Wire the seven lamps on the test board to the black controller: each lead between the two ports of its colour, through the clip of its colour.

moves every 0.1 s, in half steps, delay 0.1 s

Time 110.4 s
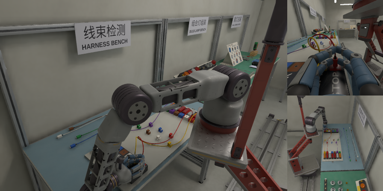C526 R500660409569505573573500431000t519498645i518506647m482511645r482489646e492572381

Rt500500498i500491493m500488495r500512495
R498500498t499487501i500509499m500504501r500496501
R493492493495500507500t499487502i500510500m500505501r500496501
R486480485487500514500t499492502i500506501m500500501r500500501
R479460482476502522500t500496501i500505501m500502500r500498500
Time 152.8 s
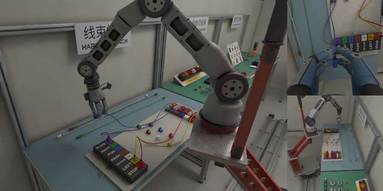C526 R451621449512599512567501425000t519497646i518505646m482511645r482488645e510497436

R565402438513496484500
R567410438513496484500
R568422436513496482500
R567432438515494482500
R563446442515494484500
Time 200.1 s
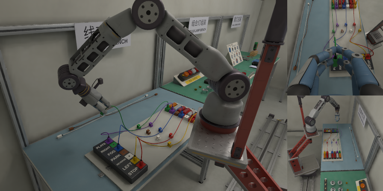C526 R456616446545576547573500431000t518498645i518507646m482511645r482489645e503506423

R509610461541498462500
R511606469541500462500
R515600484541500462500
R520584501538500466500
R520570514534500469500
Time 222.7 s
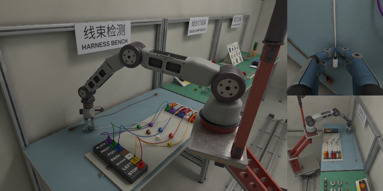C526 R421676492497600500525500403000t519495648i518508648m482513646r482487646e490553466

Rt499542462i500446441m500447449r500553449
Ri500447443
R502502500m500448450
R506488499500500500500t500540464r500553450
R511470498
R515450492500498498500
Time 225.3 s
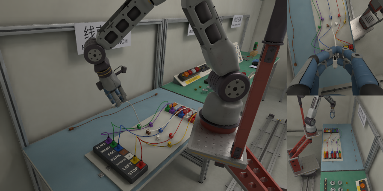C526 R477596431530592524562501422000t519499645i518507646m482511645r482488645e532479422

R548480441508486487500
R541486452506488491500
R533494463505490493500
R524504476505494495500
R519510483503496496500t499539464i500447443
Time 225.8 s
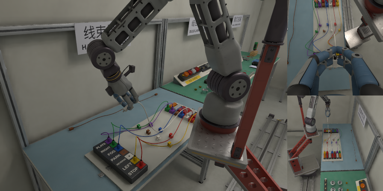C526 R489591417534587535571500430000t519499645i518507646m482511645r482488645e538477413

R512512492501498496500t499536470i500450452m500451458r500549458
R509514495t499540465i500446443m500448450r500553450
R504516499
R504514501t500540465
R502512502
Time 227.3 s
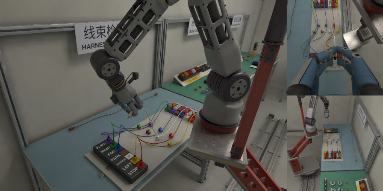C526 R493596415536586537572500431000t518499645i518507646m482511645r482488645e536478411

R498506502
R498512502500500500500
R495516503
R497516504
R495518505
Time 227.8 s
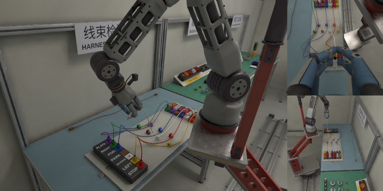C526 R492598415535586537573500431000t518499645i518507646m482511645r482488645e535479411

R495516505
R491512507
R488510508
R488508510
R488506512
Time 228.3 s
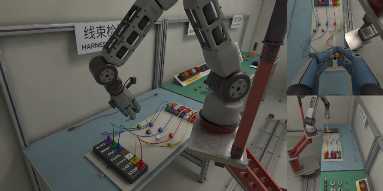C526 R490602417535586537573500431000t518499645i518507646m482511645r482488645e531481411

R488504512
R488506512
R488506510
R486506512
R486508510
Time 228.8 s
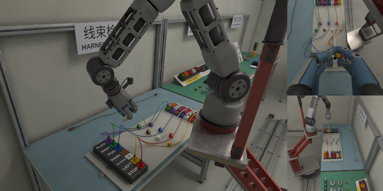C526 R487603420535586537573500431000t518499645i518507646m482511645r482488645e529482412

R490510510
R493514507
R493518507
R493524505
R493526507
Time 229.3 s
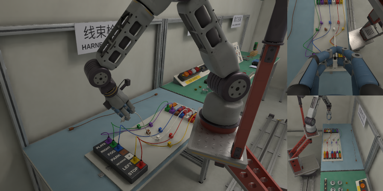C526 R484607422535586538573500431000t518499645i518507646m482511645r482488645e525485413

R495516505
hold
R500500500
hold
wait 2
R499514496507500495500
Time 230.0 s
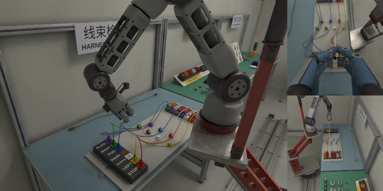C526 R483610423535586538573500431000t518499645i518507646m482511645r482488645e523486413

R495532491515500486500
R491560484524500476500
R487578482532500469500
R486592477539500464500
R489596480541500460500
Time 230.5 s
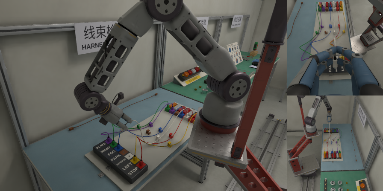C526 R482620421547573550573500431000t518499645i518507646m482511645r482488645e509501405

R494598487543498461500
R501594496541498460500
R511582506539500464500
R518572515534500467500
R517556519527500474500
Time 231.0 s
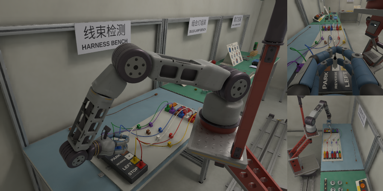C526 R482643419566530569573500431000t518499645i518507646m482511645r482488645e490546393

R515546517519500481500
R512536514514498488500
R510530510512498490500
R505518505
R502508502
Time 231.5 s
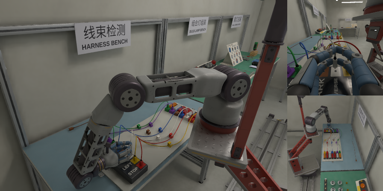C526 R486654423568506573573500432000t518499645i518507646m482511645r482488645e487568392

hold
hold
hold
R500504500
R502508500
R502512498
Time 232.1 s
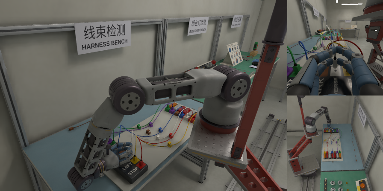C526 R486655423568505573573500432000t518499645i518507646m482511645r482488645e487570393

R502512500
R504512503
R503510505
R502508502
R500506500
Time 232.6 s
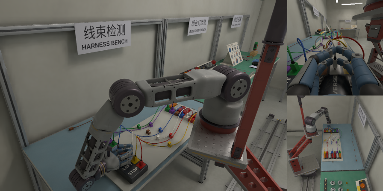C526 R486658423568505573573500432000t518499645i518507646m482511645r482488645e487572393

R498508500
R498510500
R498510500
R500512500
R500516500
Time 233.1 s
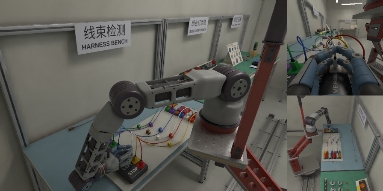C526 R486659423568505573573500431000t518499645i518507646m482511645r482488645e487574393

R500516500
hold
hold
hold
R502506502t500538467i500447446m500449453r500552453
R502502502t500526481i500459468m500460472r500541472
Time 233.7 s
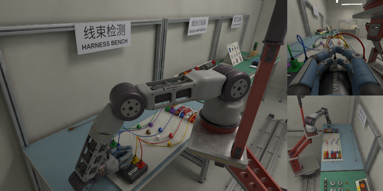C526 R486660423568505573573500432000t519499645i518507646m482511645r482488645e487576393

R502502502t500502496i500488492m500486494r500515494
R500500500t500487501i500508500m500504501r500497501
R495492495493500507500t500486501i500509500m500505501r500496501
R488480488485502514500t500491502i500505502m500500501r500500501
R481458483476504524500t500496501i500505501m500502501r500498501
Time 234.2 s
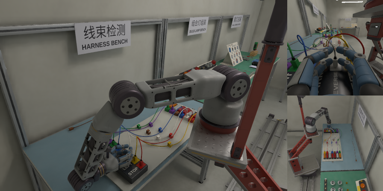C526 R485659422568509573573500432010t519486646i518512646m482515646r482485646e487574392

R478442486468510531500t500498500i500504500m500502500r500498500
R485424506466520535500i500504500
R495416530468528535500
R506410546469534537500
R512410551471538538500
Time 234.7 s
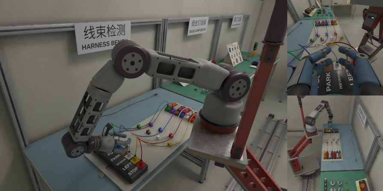C526 R482643424570547554562500421018t519483646i518517647m482517647r482483647e489540400

R512416559474540536500
R513424565478540535500
R518434574482544533500
R521446581486546532500
R523460591491550529500
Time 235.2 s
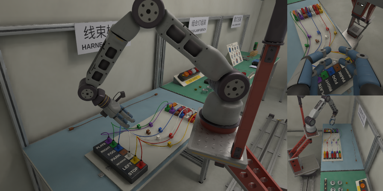C526 R486624439563576517530497405018t519483646i518517647m482517647r482483647e503505425

R526472598494552525500
R527486606496554522500
R528496610499554520500
R529502615501554518500
R531504615503554517500
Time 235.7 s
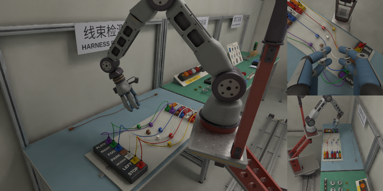C526 R492620465545588487483494402018t519483646i518517647m482517647r482483647e519492450

R529506615506556515500
R530506613506556513500
R532506613508556514500
R532506613510556514500
R530506613510556514500
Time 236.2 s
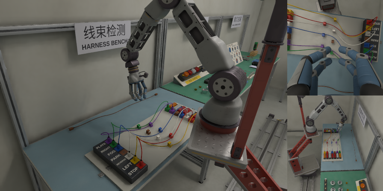C526 R500621494523594474439493421018t519483646i518517647m482517647r482483647e531491470

R530508613510556512500
R532508613512556510500
R530506613515554509500
R530506613515554507500
R530508613515556507500
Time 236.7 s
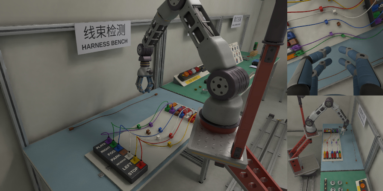C526 R507623524500598478409491460018t519483646i518517647m482517647r482483647e543493485

R531514617517556505500
R531518619518556503500
R532526625516556501500
R533530629514556500500
R533540631512554500500
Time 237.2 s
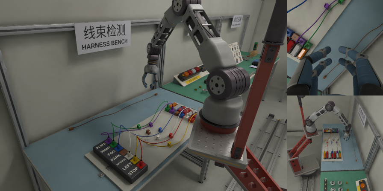C526 R514627555490599494401491508018t519483646i518517647m482517647r482483647e551499497

R533548629512552498500
R531556629511546498500
R529562627509542497500
R530570625504540499500
R528572620504538499500
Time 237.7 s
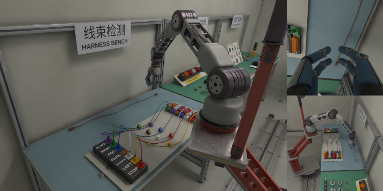C526 R523641589491599506413490548018t519483646i518517647m482517647r482483647e555519514

R527572616504534499500
R524568608503530496500
R520564585502524498500
R514558559502516498500
R506550536502510500500
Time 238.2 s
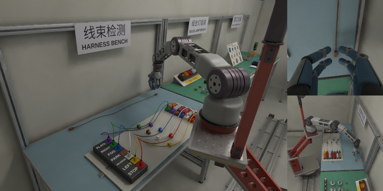C526 R530658616495599509429490570018t519483646i518517647m482517647r482483647e558554527

R501550520502506500500
R500542510
R501536506
R500522502
hold
